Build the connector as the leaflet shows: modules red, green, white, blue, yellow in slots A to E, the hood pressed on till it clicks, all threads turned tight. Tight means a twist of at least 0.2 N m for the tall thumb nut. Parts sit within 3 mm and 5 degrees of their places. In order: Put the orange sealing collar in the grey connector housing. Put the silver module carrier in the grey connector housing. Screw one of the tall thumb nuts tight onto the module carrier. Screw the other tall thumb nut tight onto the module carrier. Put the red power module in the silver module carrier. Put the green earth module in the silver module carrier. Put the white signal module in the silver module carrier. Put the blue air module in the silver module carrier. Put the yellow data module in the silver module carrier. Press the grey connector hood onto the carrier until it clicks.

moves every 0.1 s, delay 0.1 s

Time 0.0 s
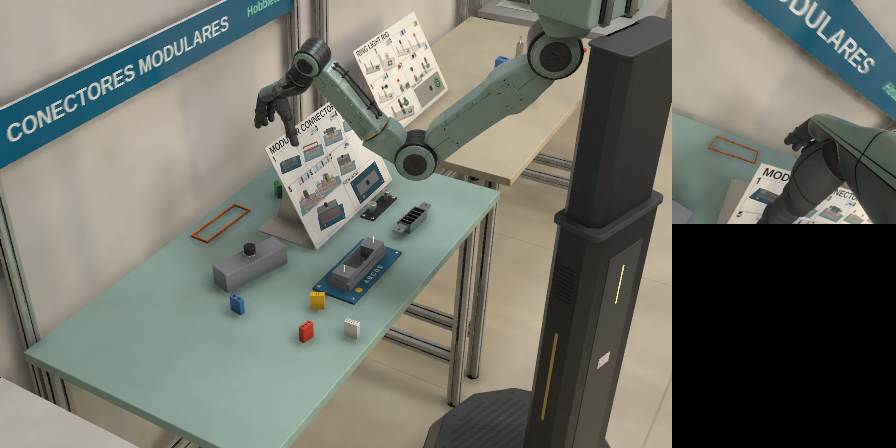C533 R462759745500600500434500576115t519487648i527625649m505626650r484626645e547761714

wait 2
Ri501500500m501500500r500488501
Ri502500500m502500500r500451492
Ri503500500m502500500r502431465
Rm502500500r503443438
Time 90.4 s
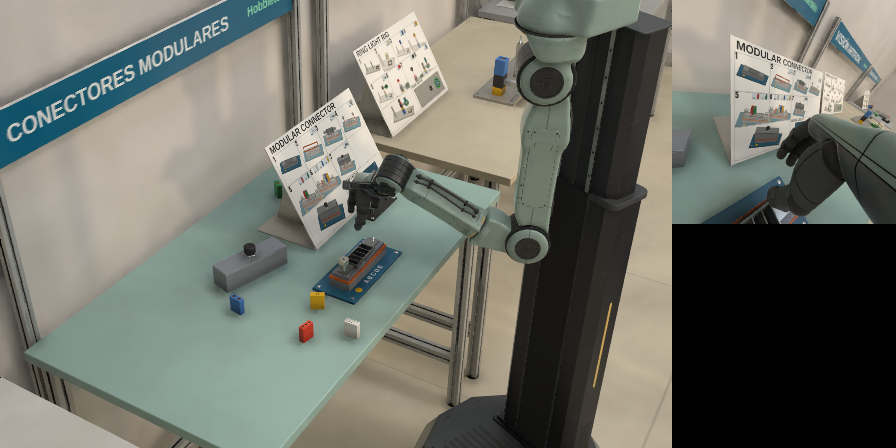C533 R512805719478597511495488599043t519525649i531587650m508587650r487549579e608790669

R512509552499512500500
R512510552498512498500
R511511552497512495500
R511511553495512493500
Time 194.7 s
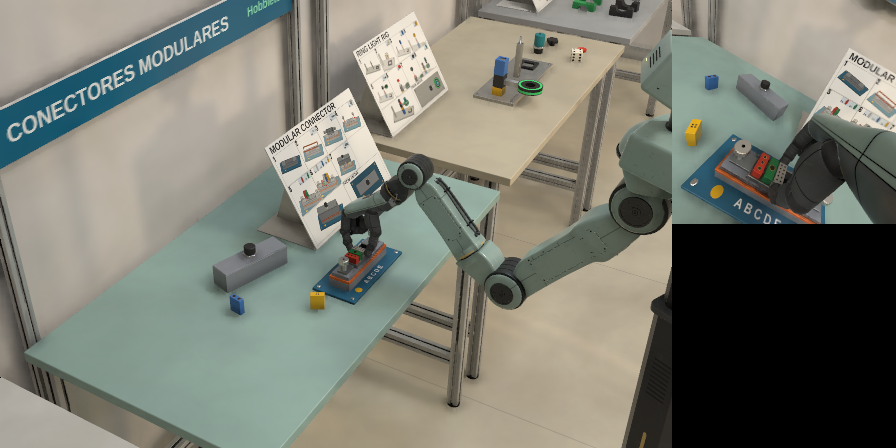C533 R512819702492599485415501553019t519528649i520578651m509555576r487552568e600817661

Rt500499500
R500498500t500499500i500501500
R499487499t500495500i499504500
R496474497502501501500t501493500i499511499m500498504r500498505
R489466491505501504500t500491500i499512499m500496506r500499506
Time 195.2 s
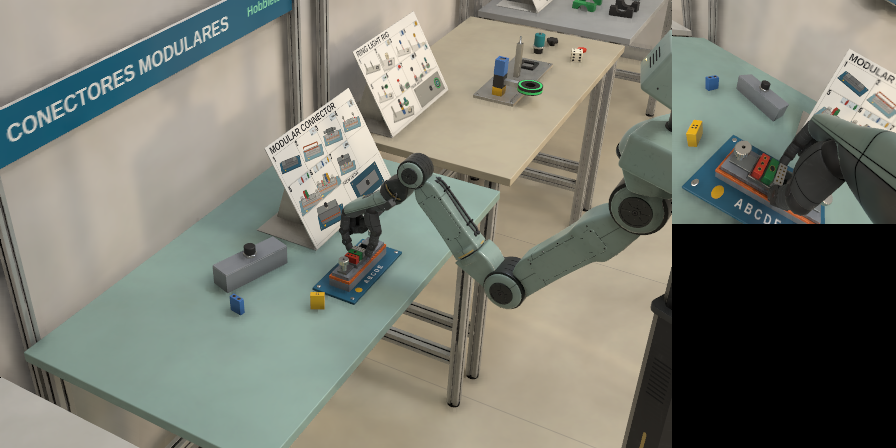C533 R512817701492599485415501552023t519526649i520580651m509555576r487552568e599816661

R481465485508502508500t501492500i500511500m499499510r500499506
R473473479510503511500t500496500r500499506
R468483475511503512500t500499500i500502500m500501506r500498505
R463492473509503511500t500502500m500500504r500498504
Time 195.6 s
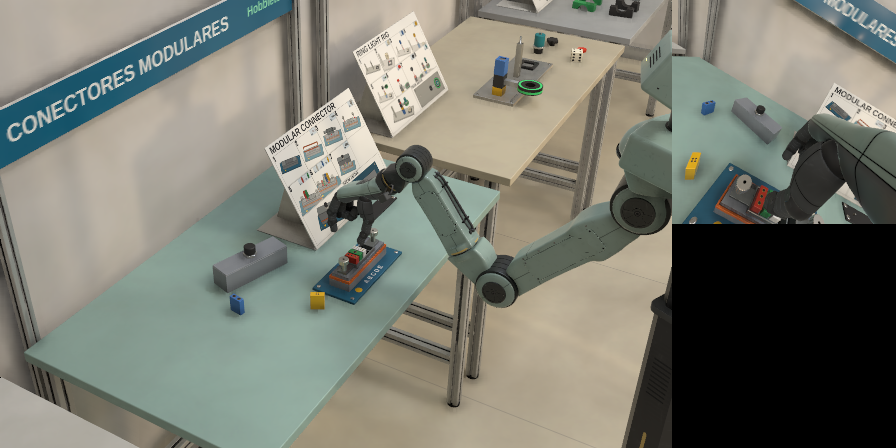C533 R503803696481598497417486554038t519516649i520594650m508552586r487550575e593814657

R459498473507503509500r500499502
R458502474504503507500
R457505474501503506500
R456508476499502504500
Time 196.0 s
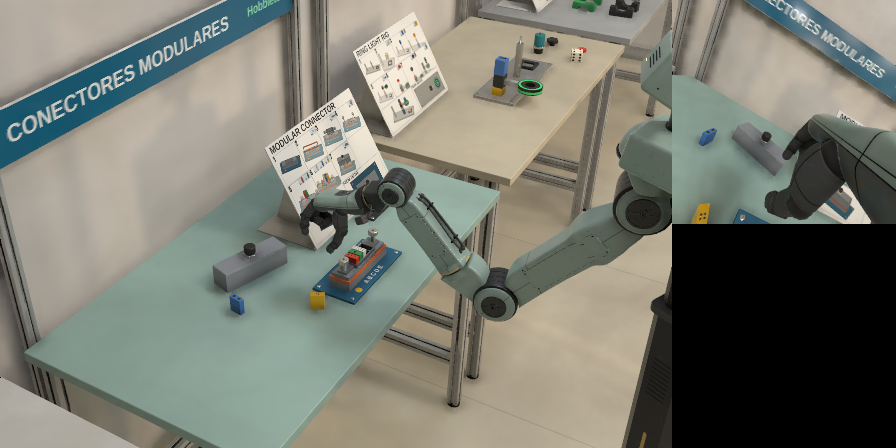C533 R485801685468595508423470556036t520518649i519594650m508552589r487548579e589814647

R456510477497501503500
R456511479494501501500
R457512480492501499500
R459511482490500498500
